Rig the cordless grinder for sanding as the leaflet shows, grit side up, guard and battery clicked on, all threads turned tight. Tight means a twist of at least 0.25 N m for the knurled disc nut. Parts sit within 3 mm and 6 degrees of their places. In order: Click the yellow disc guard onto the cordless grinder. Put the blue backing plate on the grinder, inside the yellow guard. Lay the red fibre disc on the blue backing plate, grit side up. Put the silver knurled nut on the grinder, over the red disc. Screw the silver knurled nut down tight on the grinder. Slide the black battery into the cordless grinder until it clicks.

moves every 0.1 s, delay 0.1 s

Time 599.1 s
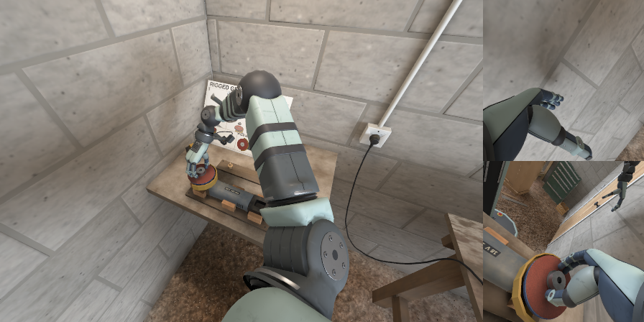C545 R463628366501600500446501416041t513513605i520566605m505567605r492534555e508546341 L383594263494600499585505448081t513511603i518411604m503410605r490410602e426516191 E442545

R501499499500443499500
R500498498500442499500
R500499498500443499500e466515490
R500499497500452499500e467502485
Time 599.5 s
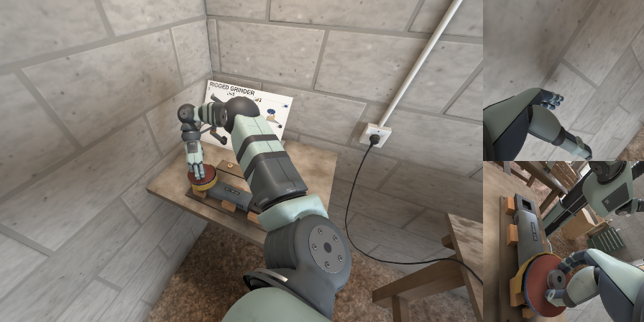C545 R463628366501600500527500404041t513513605i520566605m505567605r492534555e498559342 L383594262494600499585505448081t513511603i518411604m503410605r490410602e426516190 E442545

R501499497500464500500e474495485
R502499498500479500500
hold
hold
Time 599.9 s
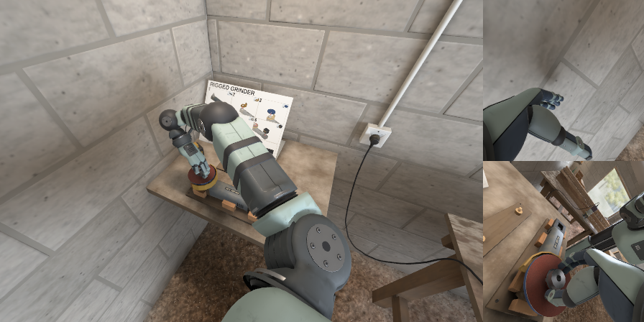C545 R463628366501600501573500431041t513513605i520566605m505567605r492534555e488558338 L383594263494600499585505448081t513511603i518411604m503410605r490410602e426516191 E442545

R501499499500500500500
hold
hold
Rt500501500i500499500m500499500
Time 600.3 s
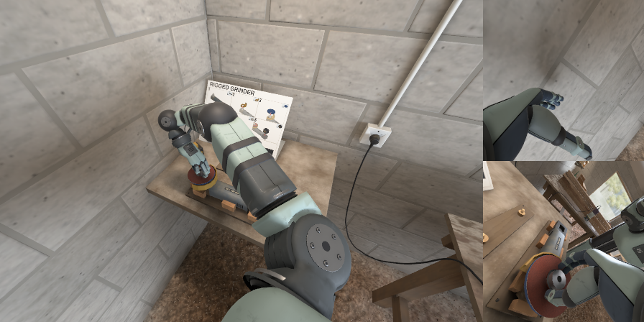C545 R463628366501600500574499433041t513513605i520566605m505567605r492534555e488559337 L383594262494600499585505448081t513511603i518411604m503410605r490410602e426516191 E442545

Rt500504500i500496500m500495500
Rt500505500i500495500
Rt500505500i500495500m500495500
Rt500504500i500495500m500495500
